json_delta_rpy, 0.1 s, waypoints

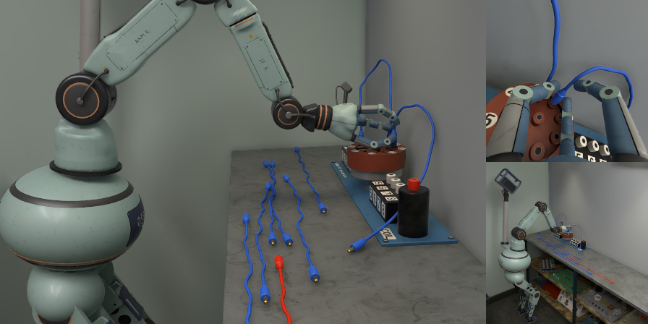R 681 10 158, 98 0 -21, 1 -100 5, 26, tips 0 -21 147, 18 10 146, -18 11 147. Base. Camera 331 -1282 432, 0 97 -25, 100 -1 -5

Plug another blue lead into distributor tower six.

{"arm": {"position": {"x": 3.6, "y": -0.3, "z": -1.0}, "rotation": {"roll": 0.0, "pitch": -0.4, "yaw": 0.1}, "thumb": {"thumb_x": 0.0, "thumb_y": -0.4, "thumb_z": -0.1}, "index": {"index_x": 0.6, "index_y": 0.1, "index_z": 0.1}, "middle": {"middle_x": -0.6, "middle_y": -0.3, "middle_z": -0.1}}, "base": {"forward": 0.5, "left": 0.6, "turn_left": 0.0}}
